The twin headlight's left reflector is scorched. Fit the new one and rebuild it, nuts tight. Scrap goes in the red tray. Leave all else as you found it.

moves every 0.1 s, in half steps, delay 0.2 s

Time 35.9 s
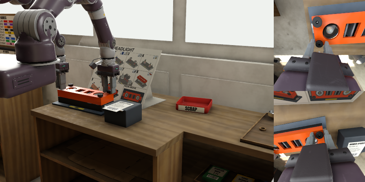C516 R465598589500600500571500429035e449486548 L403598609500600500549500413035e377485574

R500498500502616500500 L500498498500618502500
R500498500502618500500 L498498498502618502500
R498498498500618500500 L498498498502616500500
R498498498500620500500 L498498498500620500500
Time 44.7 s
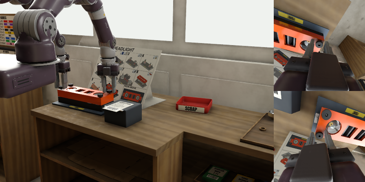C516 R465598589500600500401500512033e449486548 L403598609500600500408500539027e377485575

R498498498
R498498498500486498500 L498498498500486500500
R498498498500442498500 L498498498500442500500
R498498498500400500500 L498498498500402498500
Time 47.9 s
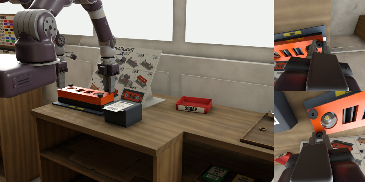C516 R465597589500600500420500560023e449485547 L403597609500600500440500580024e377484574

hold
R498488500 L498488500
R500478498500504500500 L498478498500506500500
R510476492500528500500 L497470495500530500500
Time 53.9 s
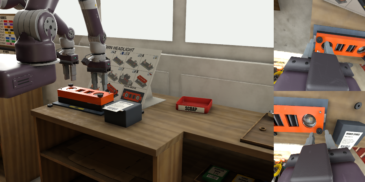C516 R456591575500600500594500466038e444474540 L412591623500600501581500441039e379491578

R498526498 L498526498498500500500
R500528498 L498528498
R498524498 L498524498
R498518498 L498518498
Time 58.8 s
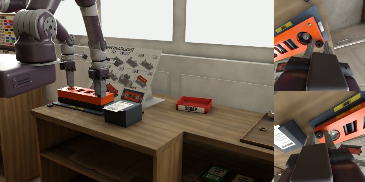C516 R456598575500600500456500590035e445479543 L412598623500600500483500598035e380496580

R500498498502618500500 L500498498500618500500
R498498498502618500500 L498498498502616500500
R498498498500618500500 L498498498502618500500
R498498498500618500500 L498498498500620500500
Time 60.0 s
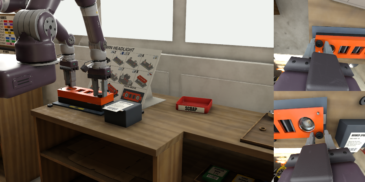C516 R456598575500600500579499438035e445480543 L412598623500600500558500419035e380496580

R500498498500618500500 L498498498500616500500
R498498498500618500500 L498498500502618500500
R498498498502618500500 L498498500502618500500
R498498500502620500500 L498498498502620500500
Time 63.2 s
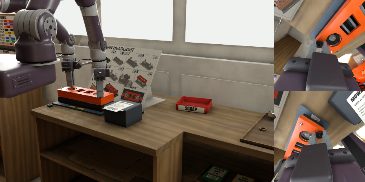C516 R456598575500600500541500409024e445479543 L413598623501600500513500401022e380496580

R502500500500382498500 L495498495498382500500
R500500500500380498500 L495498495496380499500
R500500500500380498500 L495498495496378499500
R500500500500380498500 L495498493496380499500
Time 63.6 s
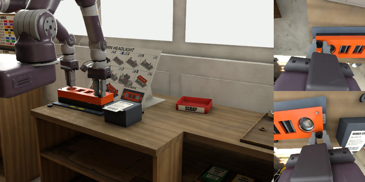C516 R456598575499600500597501475024e445479543 L413598624500600501586501449022e380496580

R500500502500380498500 L497498493498382498500
R500500502500380498500 L497498493498382498500
R500500502500380498500 L497498493498380498500
R500500502500382498500 L499498494498380498500
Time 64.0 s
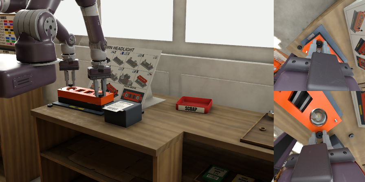C516 R456598575499600499580501560024e445479543 L412598624499600501594500535022e380496580

R498500500500380498500 L499498494498380498500
R498500500502380498500 L499498494499380496500
R498500500502380500500 L499498496499380496500
R498500500500380500500 L501498496498382498500
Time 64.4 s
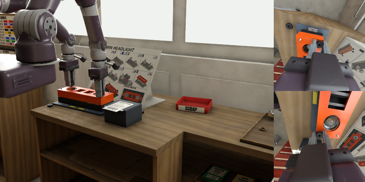C516 R456598575500600499503501600024e445479543 L412598623499600500531500595022e380496580

R498500500500380500500 L501498496498380498500
R498500500500384500500 L500498498498384498500
R498500500500420500500 L500498498500420498500
hold
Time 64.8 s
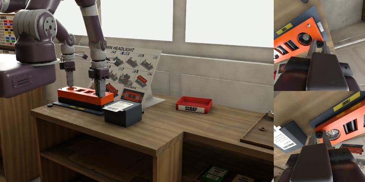C516 R456598575500600500424500565024e445479543 L412598623500600500446500584022e380496580

R498500498500494500500 L500498498500494500500
hold
hold
R498500498500502500511 L498498498500502500513
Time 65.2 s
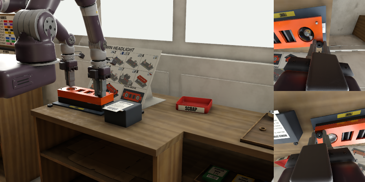C516 R456598575500600500416500554024e445479543 L412598623500600500434500575022e380496580

hold
hold
hold
R498498498500504500500 L498496498500502500500
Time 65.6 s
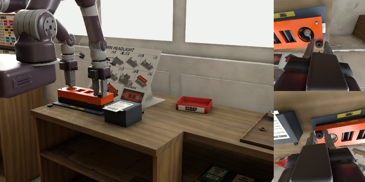C516 R456598575500600500416500554035e445480543 L412598623500600500435500576035e380496580

R498498498500540500500 L498498498500540500500
R500498500502586500500 L498498500500588500500
R500498500502614500500 L498498500500614500500
R498498498500618500500 L500498498500616500500
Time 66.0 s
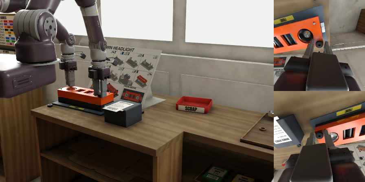C516 R456598575500600500438500578035e445480543 L412598623500600500463500593035e380496580

R498498498500620500500 L498498498500620500500
R498498498500618500500 L498498498502618500500
R498498498500618500500 L498498498502618500500
R498498498500618500500 L498498498500618500500
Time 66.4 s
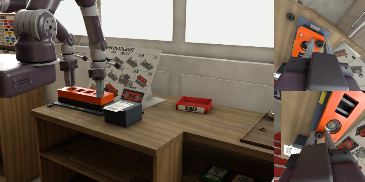C516 R456598575500600500522500597035e445479543 L412598623500600500549500587035e380496580

R498498500500620500500 L498498498500620500500
R498498500500620500500 L498498500500620500500
R498498498502618500500 L498498498500620500500
R498498498502616500500 L498498498502616500500
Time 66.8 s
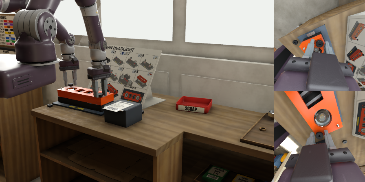C516 R456598575500600500590500543035e445480543 L412598623500600500599500516035e380496580

R500498498500618500500 L498498498502616500500
R500498498500620500500 L498498498502620502500
R498500500502618500500 L498498498502618502500
R498498500502618500500 L498498498500618500500
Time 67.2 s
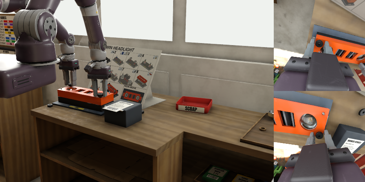C516 R456598575500600500590499457035e445480543 L412598623500600500574500433035e380496580

R498498500502618500500 L498498498500620500500
R498498498502618500500 L498498500502618500500
R498498498500620500500 L498498500502618500500
R498498498500618500500 L498498498502616500500
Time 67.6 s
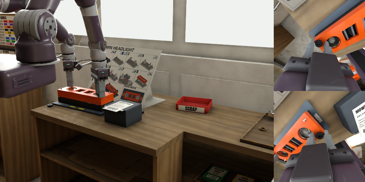C516 R456598575500600500522500403035e445480543 L412598623500600500494500400035e380496580

R498498500502618500500 L498498498502618500500
R498498500502618500500 L498498498502620502500
R500498498502618500500 L498498498502620502500
R500498498502618500500 L500498498500618500500
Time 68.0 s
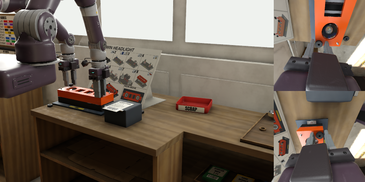C516 R456598575500600500438500421035e445480543 L412598623500600500419500442035e380496580

R498498498500618500500 L500498500500618500500
R498498498500616500500 L498498500502616500500
R498498498500580500500 L498498498502580500500
R498498498500530500500 L498498498500530500500
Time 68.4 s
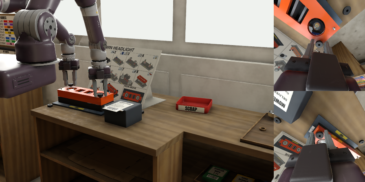C516 R456598575500600500401500488035e445480543 L412598623500600500401500517035e380496580

hold
hold
R498498500500500500465 L498498498500498498465
hold
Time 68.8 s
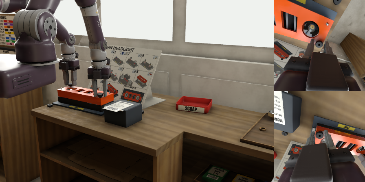C516 R456598575500600500401500512035e445480543 L412598623500600500408500540035e380496580

L498498498500500500500
hold
R500498498502496500500 L498498498500496500500
R500498498500460500500 L498498498500460500500
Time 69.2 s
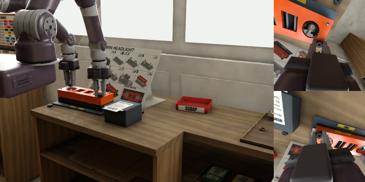C516 R456598575500600499401500512022e445480543 L412598623500600500408500540024e380496580

R500498498500412498500 L498498498500414500500
R500498498500386498500 L498498500498388500500
R500498498500382498500 L498498500498382500500
R500498498500380498500 L496498499500380500500
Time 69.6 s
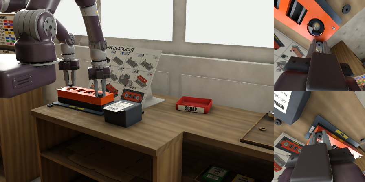C516 R456598575500600500405500470022e445480543 L412598623500600500400500498024e380496580

R500498498500380498500 L496498499500382500500
R500498498500378498500 L496498499500380500500
R500498498500380498500 L496498497500380498500
R500498498500380498500 L496498497500382498500
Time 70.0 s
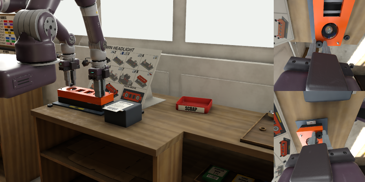C516 R456598575500600500475500403022e445479543 L413598623500600500449500414024e380496580

R500498500500380498500 L494498497498382500500
R502498500500380498500 L494500497498382500500
R502498500500378498500 L494500497498380500500
R500498500500380498500 L495500495498380500500
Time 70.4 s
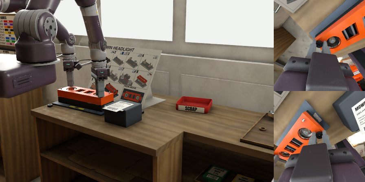C516 R456598575500600500560500420022e445479543 L413598623500600500535500406024e380496580

R500498500500380498500 L495500495498380500500
R500498500500380498500 L495500495498380500500
R500498500500380498500 L497500495498382498500
R500498500500380498500 L497500495498382498500
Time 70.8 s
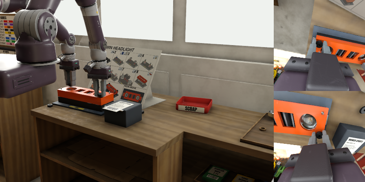C516 R456598575499600500600501497022e445479543 L412598624499600501595501469024e380496580

R500498500500378498500 L497500495498380498500
R500498500500382498500 L497500495498382498500
R500498500500382498500 L497500495499382496500
R498498500500382498500 L499500496499382496500
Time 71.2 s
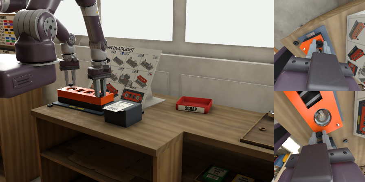C516 R456598575499600499564501577022e445479543 L412598624499600500583501555024e380496580

R498498500502384498500 L499500496498384498500
R498498500502382498500 L499500496500382498500
R498498500500380498500 L499500496500380498500
R498498500500380500500 L499500496498380498500
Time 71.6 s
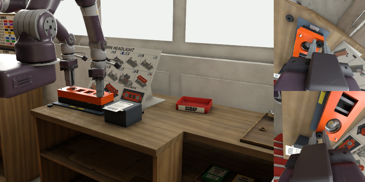C516 R456598575500600499481501598022e445479543 L412598623500600500510500600024e380496580

R498498500500386500500 L498500498498386498500
R498498500500424500500 L498500498500424500500
R498498498500468500500 L498500498500468500500
hold
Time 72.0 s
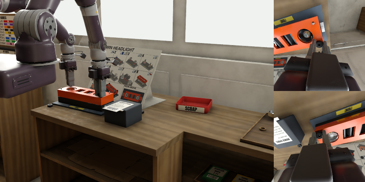C516 R456598575500600500418500557022e445479543 L412598623500600500437500578024e380496580

hold
R498498498500500500513 L498500498500500500511
hold
hold
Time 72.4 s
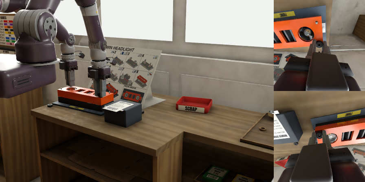C516 R456598575500600500416500554034e445479543 L412598623500600500435500576033e380496580

hold
R498498498500518500500 L498498498500520500500
R498498500500564500500 L498498498500564500500
R500498500502604500500 L498498498500602500500
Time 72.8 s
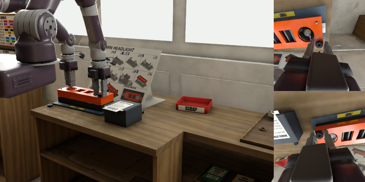C516 R456598575500600500419500559035e445479543 L412598623500600500439500579035e380496580

R500498498502618500500 L498498500500618500500
R498498498500618500500 L500498500500618500500
R498498498500616500500 L500498498502618500500
R498498500500618500500 L498498498502618500500
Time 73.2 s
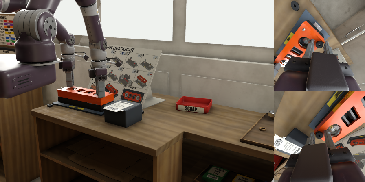C516 R456598575500600500488500599035e445479543 L412598623500600500517500599035e380496580

R498498498500618500500 L498498498500618500500
R498498498500620500500 L498498498500620500500
R498498498500618500500 L498498500500618500500
R498498500502616500500 L498498500502616500500
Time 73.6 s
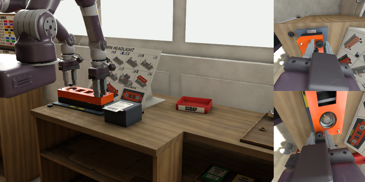C516 R456598575500600500571500571035e445479543 L412598623500600500588500547035e380496580

R498500500502620500500 L498498498502620500500
R498498498500620500500 L498498498502620502500
R498498498500618500500 L498498498500620502500
R500498500502618500500 L498498498500620500500
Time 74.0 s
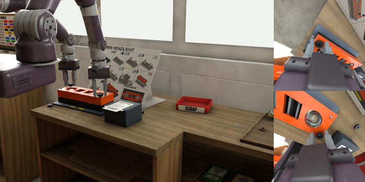C516 R456598575500600500600500490035e445479543 L412598623500600500592500462035e380496580

R500498498502620500500 L498498498502618500500
R498498498502618500500 L498498498502616500500
R498498498500616500500 L498498498500618500500
R498498498500618502500 L498498498500618500500
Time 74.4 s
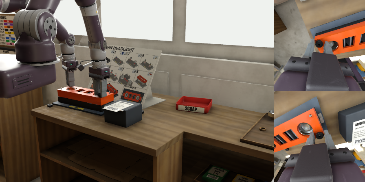C516 R456598575501600500554500416035e445479543 L412598623500600500527500404035e380496580

R498498500502618500500 L498498500502616500500
R498498498502618500500 L498498500502618500500
R498498498502618500500 L498498498502620500500
R498498498500620500500 L498498498502620500500
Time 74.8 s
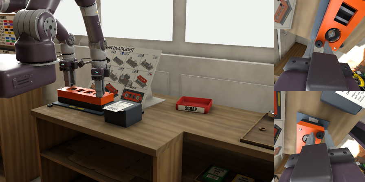C516 R456598575500600500469500405035e445479543 L412598623500600499443500418035e380496580

R498500498500618500500 L498498498502618500500
R498500500502618500500 L498498498502618500500
R498498500502616500500 L498498498502616500500
R498498498500598500500 L498498498500598500500
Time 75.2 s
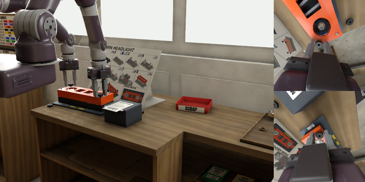C516 R456598575500600500406500466035e445480543 L412598623500600500400500495035e380496580

R498498498500554500500 L498498498500554500500
L498498500500516500500
hold
R500498498500500500500
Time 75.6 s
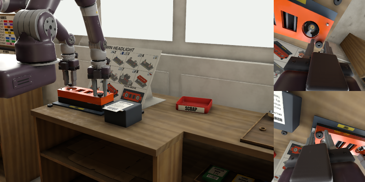C516 R456598575500600500401500511035e445480543 L412598623500600500408500540035e380496580

R500498498500500500465 L498498498500500500465
R498498498
hold
hold
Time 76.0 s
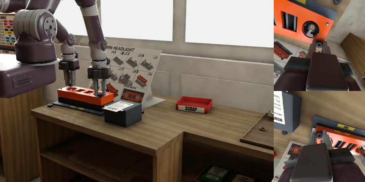C516 R456598575500600500401500511024e445480543 L412598623500600500409500540023e380496580

R498498498500482498500 L498498498500480500500
R498498498500436498500 L498498498500434500500
R500498498500398500500 L498498498500396500500
R500498498498382500500 L498498498500384500500
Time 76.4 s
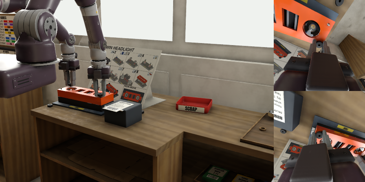C516 R456598575500600500401500490024e445479543 L412598623500600500402500519023e380496580

R500498498500382498500 L498498500500382500500
R500498498500382498500 L496498499500382500500
R500498498498382498500 L496498497500382498500
R500498498498382498500 L496498497500382498500
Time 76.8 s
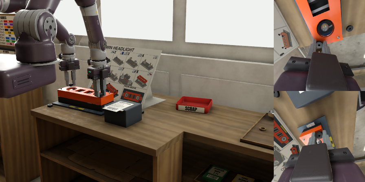C516 R456598575500600500445500416024e445479543 L412598623500600500423500436023e380496580

R502498498500382498500 L496498497498382500500
R502498498500380500500 L496498497498382500500
R502498500500380498500 L496498497498380500500
R502498500500382498500 L496498497498380500500
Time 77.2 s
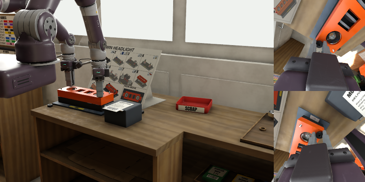C516 R456598575500600500531500405024e445479543 L412598623500600501502500400023e380496580

R502498500500384498500 L496498497498382500500
R502498500500382498500 L497498495498382500500
R500498500500382498500 L497498495498382498500
R500498502500382498500 L497498495498382498500
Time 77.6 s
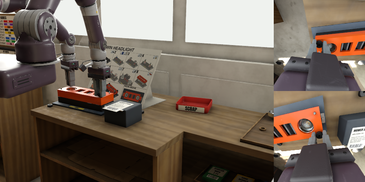C516 R456598575500600500594500465024e445479543 L412598623500600501580501439023e380496580

R500498502500382498500 L497498495498382498500
R500498502500380498500 L497498495498382498500
R500498502500384498500 L497498495498384498500
R500498502500384498500 L499498496498382498500
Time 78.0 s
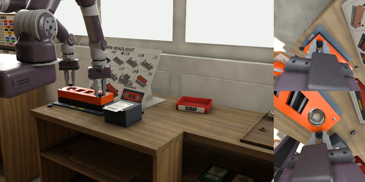C516 R456598575499600500586501552024e445479543 L412598623499600501597500525022e380496580

R498498502500380498500 L499498496498380498500
R498498500500380498500 L499498496498382498500
R498498500500382498500 L499498496498382498500
R498498500500380500500 L498498498500380498500
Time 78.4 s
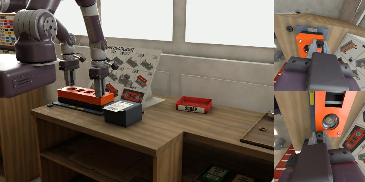C516 R456598575500600499514501599024e445479543 L412598623499600500542500591022e380496580

R498498500500384500500 L498498498500382498500
R498498500500384500500 L498498498500382498500
R498498500500398500500 L498498498500400498500
R498498498500446500500 L498498498500446498500
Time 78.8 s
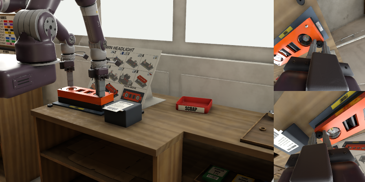C516 R456598575500600500432500573024e445479543 L412598623500600500455500589022e380496580

R498498498500486500500
R498498498500498500500
hold
L498498498498500500500
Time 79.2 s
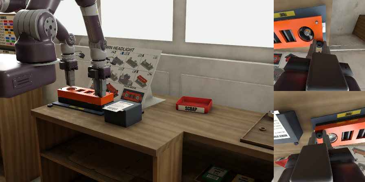C516 R456598575500600500416500554024e445479543 L412598623500600500435500576022e380496579

hold
hold
R498498498500500500511 L498498498500500500513
hold
hold
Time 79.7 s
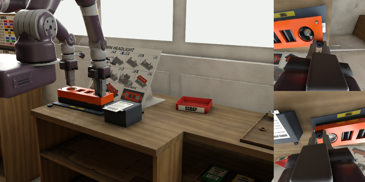C516 R456598575500600500416500554024e445479543 L412598623500600500435500576022e380496580

hold
hold
hold
hold
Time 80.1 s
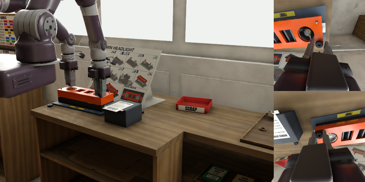C516 R456598575500600500416500554025e445479543 L412598623500600500435500576035e380496580

hold
R498498500500518500500 L498498498500518500500
R498498500500564500500 L498498498500564500500
R498498498502602500500 L498498498500602500500
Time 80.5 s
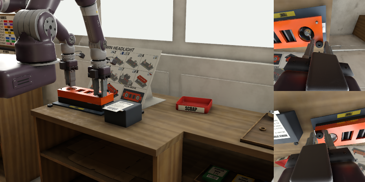C516 R456598575500600500419500559035e445479543 L412598623500600500439500579035e380496580

R498498498502618500500 L498498498500618500500
R500498498500618500500 L498496498500618500500
R500498498500618500500 L498498498500618500500
R498498500500616500500 L498498500500616500500
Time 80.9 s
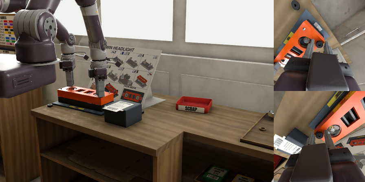C516 R456598575500600500489500599035e445479543 L412598623500600500517500598035e380496580

R498498500500616500500 L498498500502616500500
R498498498500618500500 L498498498502616500500
R498498498500616500500 L498498498500616500500
R498498498500618500500 L498498498500618500500
